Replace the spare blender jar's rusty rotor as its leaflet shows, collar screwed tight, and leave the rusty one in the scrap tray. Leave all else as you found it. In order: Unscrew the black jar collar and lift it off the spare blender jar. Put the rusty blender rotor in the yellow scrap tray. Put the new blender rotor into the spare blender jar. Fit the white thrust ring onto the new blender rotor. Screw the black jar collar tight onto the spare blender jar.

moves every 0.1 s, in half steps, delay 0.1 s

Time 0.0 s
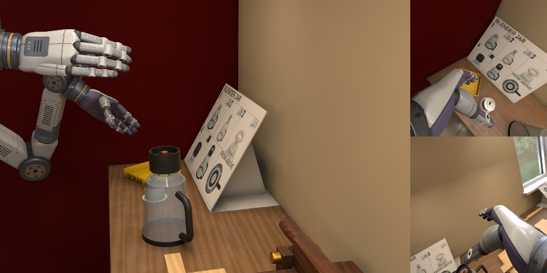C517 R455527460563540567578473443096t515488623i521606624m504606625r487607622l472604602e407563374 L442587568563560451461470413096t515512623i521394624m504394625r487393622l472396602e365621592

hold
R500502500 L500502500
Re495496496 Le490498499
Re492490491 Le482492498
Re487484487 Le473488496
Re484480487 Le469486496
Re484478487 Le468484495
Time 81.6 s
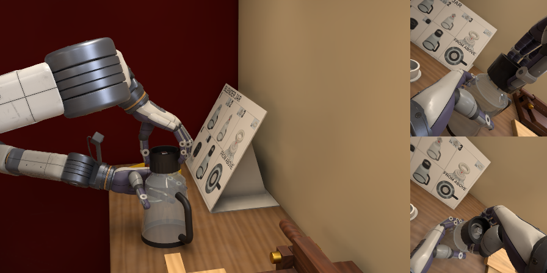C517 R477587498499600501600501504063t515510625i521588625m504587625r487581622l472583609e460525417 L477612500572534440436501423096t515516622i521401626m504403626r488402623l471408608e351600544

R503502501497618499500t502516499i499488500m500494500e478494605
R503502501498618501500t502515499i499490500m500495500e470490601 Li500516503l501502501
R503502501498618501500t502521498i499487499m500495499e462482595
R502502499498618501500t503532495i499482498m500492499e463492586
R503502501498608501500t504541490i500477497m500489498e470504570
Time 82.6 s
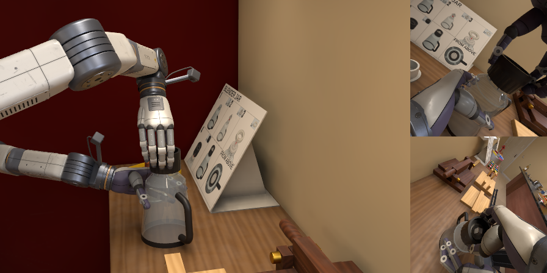C517 R477587498500600500519500402063t515509624i521587625m504586625r487581622l472583609e451524446 L477612500572534440436501424096t515516622i522401626m504403626r488402623l472408608e351600544

Rt503516499i499490500m500496500
R501500502498502501500t501508500i500495500m500498500
R501500502498504501500t500501500i500501500m500501500 Lt498460505i499515502m500512499l499502501
R503500501501506502500t500499500i500503500m500503500r500503500l500503500
Rt500497500i500505500m500505500r500505500l500505500
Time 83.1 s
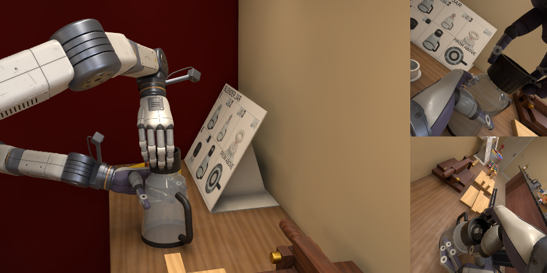C517 R477587498500600500517499402067t514506624i521588625m504587625r487581622l472583609e451524447 L477612500572534440436501423096t515516622i521400626m505403626r488402623l472408608e351600544

Rt501488500i500511500m500511500r500515500l500513497
R500502500t501488500i500507500m500508500l500511497
R498502501500474500500t501494500i500502500m500503500
R500502500500430500500t500501500i500498500e505470468
R500500500500396500500t500504500
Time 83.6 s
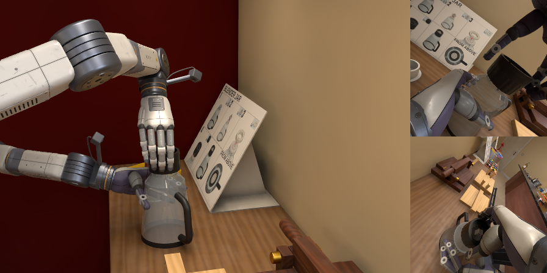C517 R477587498500600500522500402088t515494624i521597625m504597626r487596622l472597606e451523446 L477612500572534440436501423096t514516621i521401626m505403626r488402623l472408608e351600544

R500500500500384500500
R500500500500384500500e517470420
R501500502500384500500
R500500500500384500500e517490402 Lt500459506m499510500l500502501
R500502500500384500500
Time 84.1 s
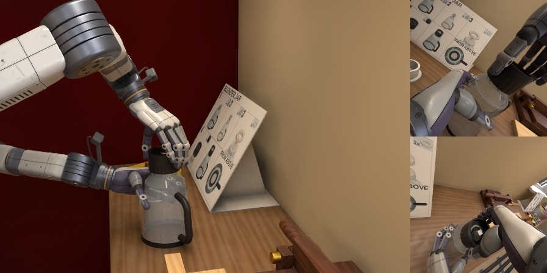C517 R477587499500600500596500471083t515498624i521596625m504596626r487596622l472597606e456515423 L477612501572534440436501423096t514516621i521401626m505403626r488402623l472408608e351600544

R502500499500384500500e517516391
R502500499500384500500
R502500499501392502500
R503502501501400502500e508534425
R503502501501406502500 Lt501459506
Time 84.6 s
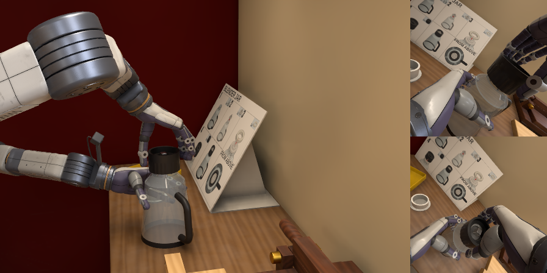C517 R477587498500600499582500558083t515498624i521596625m504596626r487596622l472597606e459520403 L477612500572534440436501423096t514517621i521400626m504403626r488402623l472408608e351600544

R503502501501412502500
R504502499501420502500
R506500501501422502500e513558491
R504502502500416500500
R503504501500412500500
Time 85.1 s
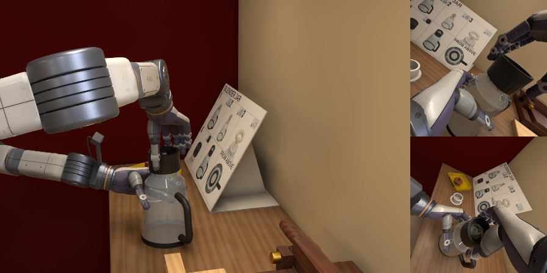C517 R477587498500600500519500598083t515498624i521596625m504596626r487596622l472597606e461530394 L477612500572534440436501423096t514517621i521400626m504403626r488402623l472408608e351600544

R503502501500404500500
R502502499500396500500
R501500502500388500500
R499502503500384500500e502516609
R499502503500382500500
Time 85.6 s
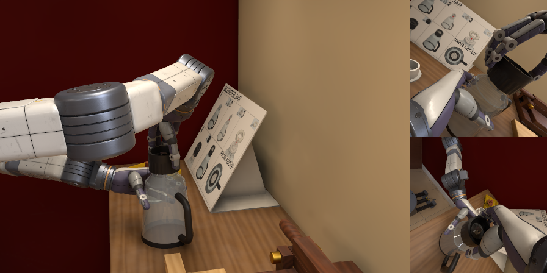C517 R477587498500600500431500573083t515498624i521596625m504596626r487596622l472597606e464542412 L477612500572534440436501423096t514517621i521400626m504403626r488402623l472408608e351600544

R501500502500384500500
R501500502498408501500 Lt502459506i499515503
R501500502497452499500
hold
R503500498499498498500
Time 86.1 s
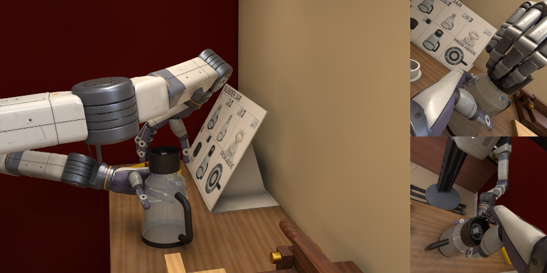C517 R477587499499600500400499509083t515498624i521596625m504596626r487596622l472597606e461544432 L477612500572534440436501423096t515516621i521401626m504403626r488402623l472408608e351600544

R502502499
R501502502t500505500i500495500m500496500r500495500l500498501e499494498
R501502502499498498500e498492501
R501500502499494498500t500505500i500495500m500496500r500495500l500497501
Rt500505500i500495500m500495500r500495500l500496502
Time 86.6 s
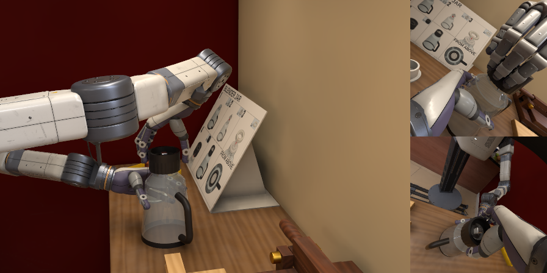C517 R477587498500600500400500508075t515502624i521591625m504593626r487592622l472595607e461543432 L477612500572534440436501423096t515516622i521401626m504403626r488402623l472408608e351600544

Rt500505500i500495500r500495500l500498501
Rt500505500i500495500m500495500r500495500l500491502
R500502500500508500500t500499500i500501500m500495500r500495500l500492501
R503502501500544500500t500499500i500501500m500499500r500495500
R503502501500586500500t501516499i499492500m500497499r500498500e520498406
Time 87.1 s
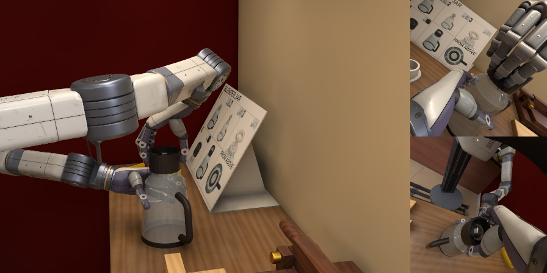C517 R477587498501600500401501510068t515505624i521588625m504587626r487584622l472584609e462543429 L477612500572534440436501423096t515516622i521401626m504403626r488402623l472408608e351600544

R503502498500610500500t502533496i499483499m500492498
R501500497500614500500t503543491i499476498m500488498
R500500500502616499500t504540491e501484385 Lt499460505i499514502m500511499
R499500503503614501500t504541490i499474497m501485498r500498500l500498500
R499500503503604501500i499473497e487460422
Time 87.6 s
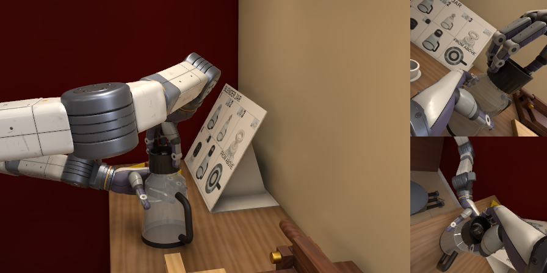C517 R477588498501600498441502581063t514510624i521588625m503587625r487582622l472584609e464541406 L477612500572534440436501424096t515516622i521401626m504403626r488402623l472408608e351600544

R501500502503594501500
R501500502503588501500
R501500502503586501500e486452483
R501500502501582502500
R501500502500584500500e494472513
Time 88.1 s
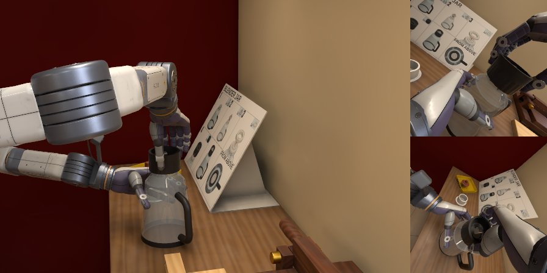C517 R477588498500600499520501598062t515510625i522588625m504587625r487580622l472582609e461531394 L477612501572534440436501423096t515516622i521400626m504403626r488402623l472408608e351600544

R502500503500588500500e505506523
R504500502502594499500e509514539
R506500501502602499500
R504500502500610500500
R504500502500616500500
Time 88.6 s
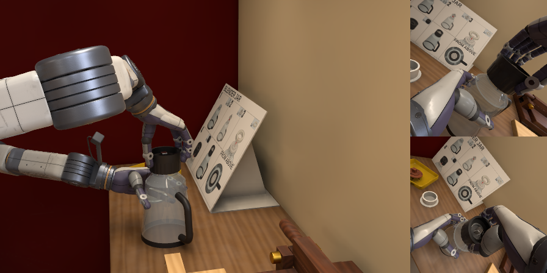C517 R477588498499600500588501547062t515510625i522588625m504587625r487580622l472582609e461527406 L477612500572534440436501423096t515516622i521400626m504403626r488402623l472408608e351600544

R504500502499616498500e488478606
R504500499499616498500e480474609
R504500499499610498500
R503500501497590499500
R502500499497568499500e485504558 Lt498460505i500515503m500511500l501502501
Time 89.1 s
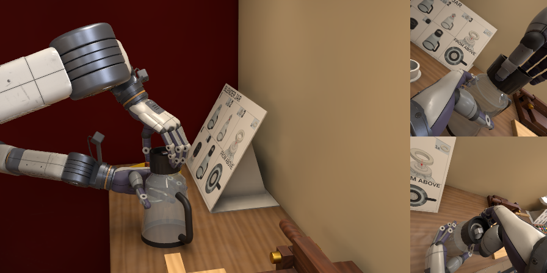C517 R477588498499600501592501461062t514509625i522587626m504586626r487580622l472582609e459524426 L477612500572534440436500423096t515516622i521400626m504403626r488402623l472408608e352600544

R502500496497548499500t505542489e484490541
R502500499497536499500e484484530
R502500499498526501500
R502500499500518500500t508542489
R503500498500510500500
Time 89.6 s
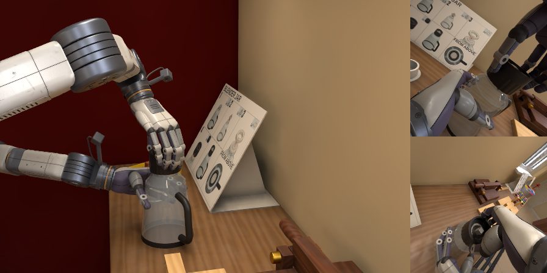C517 R477588499500600501568501427062t512510624i522587626m504587626r487580622l472582609e455523436 L477612500572534439435500424096t515516622i522401626m505403626r488402623l472408608e351600544

R502500499498506501500
R502500499
Rt510542489
hold
R502500499498512501500
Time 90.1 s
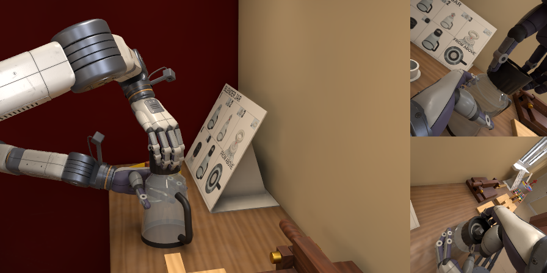C517 R477588499500600501566501425062t513510624i522587626m504587626r487580622l472582609e455523437 L477612500572534439435500424096t515516622i522401626m505403626r488402623l472408608e352600544

R502500499498526501500e492498520
R502500499498528501500
hold
hold
R502500499500506500500
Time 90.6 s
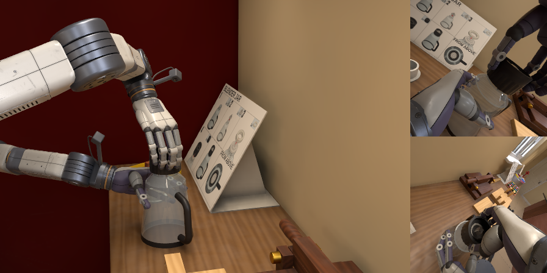C517 R477588499500600501556501417062t513510624i522587626m504587626r487580622l472582609e454523439 L477612500571534439435500424096t515516622i522401626m505403626r488402623l472408608e352600544

R502500499500520500500t510542489m499486497e494498513
R502500499498530501500e490496521
R502500499498526501500
hold
Rt513542489m500486498
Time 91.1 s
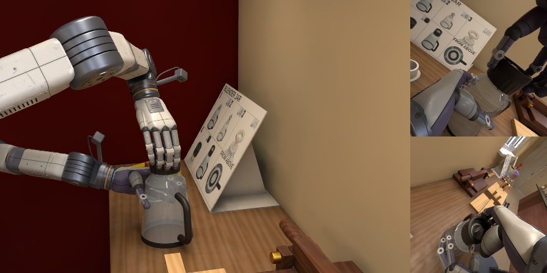C517 R477588499500600501545501410062t512510624i522587626m504587625r487580622l472582609e453522442 L477612500571534439435500424096t515516622i522401626m505403626r488402623l472408608e351599544

Li499513502l499502501
hold
Rt507522497i498487499m500493499 Lt499480505i499507502m500506500r500503500l500501500
R502500499498500501500t499500500i500499500m500499500 Lt500499500i500501500m500499500r500499500l501500500
R502500499498498501500t500498500i500502500m500502500r500502500l500502500 Lt500502499i500498500m500498500r500498500l500498499
R502500499499498503500t500497500i500505500m500504500r500505500l500503500 Lt500504498i500495498m500495500r500497500l500496498
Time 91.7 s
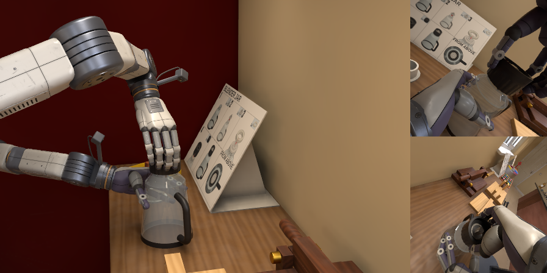C517 R477588498501600501545500411066t511507624i522587626m504587626r487581622l472582609e453522442 L477612500571534439435500424096t515519620i522401626m505403626r488402623l473409608e351599544

Rt502489499i500511500m500511500r500513500l501508499 Lt500506496i500487494m500483494r500486495l499487494
R500500500t503479498i499514500m500518500r500521500l500519493 Lt500514490i500477486m499472484r500473485l498470479
R500500500500500500500r500516500l500518493 Lt498514488i500477485m499478486l496470477
Rt502492499i499507499r500510499 Lt499509492i499485489
R498488501500494500500r500506499 L492496505t501504495i499492494m500494495r500492494
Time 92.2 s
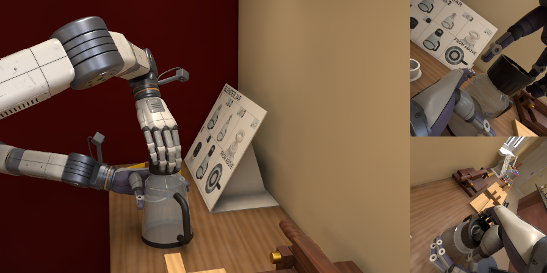C517 R478588498500600501545501411096t514486622i522603625m504606626r487602622l472604603e453522442 L477612501572534440436500423096t514534609i522375612m504375612r488375609l470379588e351600544

R498466501500486500500t500502501r500504500 L479488519i500497497
R497442492501474497500e495460470 L458480535
R495426477503462493500e496446443 L443470547i500499499m500499499
R492430455506454487500e503444410 L434460553
R490444434510452482500e509454382 L438448551
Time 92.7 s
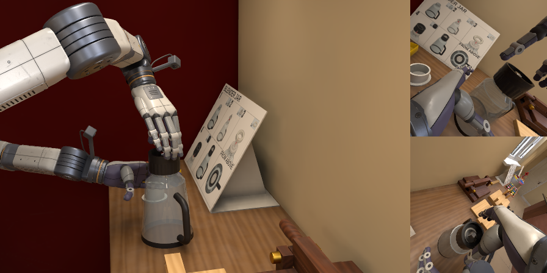C517 R477576496503600502563500422096t515487623i521604625m504607626r487607622l472605602e453513431 L468608508572534440436500423096t516536606i521370607m504370608r488369605l469376585e341597554

R490460423513452480500e509470367 L445444543
R489468421513454480500e504484364 L453440538
R488474434510460482500 L464448529
R491480451507470486500 L475456524
R495490470503480491500 L485472514
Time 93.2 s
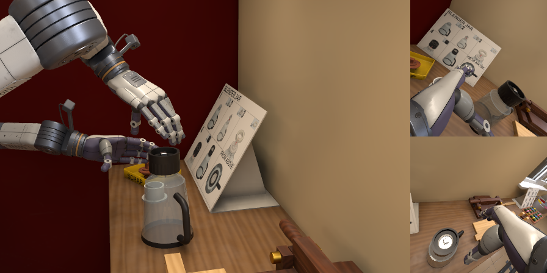C517 R475567480516598515586494449096t515487623i521604625m504607626r487607622l472605602e453509404 L456595517572534440436500423096t516536606i521370607m504370608r488369605l469376585e332589564

R498496487 L494488506
R501500497500498500500
hold
hold
L500500500
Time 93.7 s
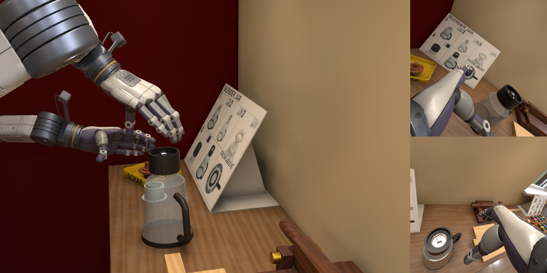C517 R474565476518597518590491457096t515487623i521604625m504607626r487607622l472605602e453510397 L454592519572534440436500423096t516536606i521370607m504370608r488369605l469376585e331586566

hold
R500500500
hold
R499498498
hold
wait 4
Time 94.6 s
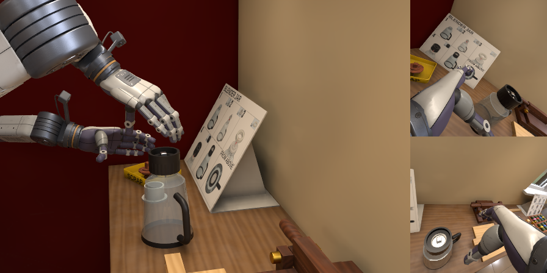C517 R474565476518597518590491457096t515487623i521604625m504607626r487607622l472605602e453510396 L454592519572534440436500423096t516536606i521370607m504370608r488369605l469376585e330586566

hold
hold
hold
hold
hold
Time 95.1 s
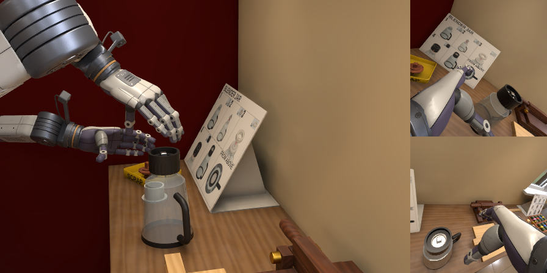C517 R474565476518597518590491457096t515487623i521604625m504607626r487607622l472605602e453510396 L454592519572534440436500423096t516536606i521370607m504370608r488369605l469376585e330586566

done
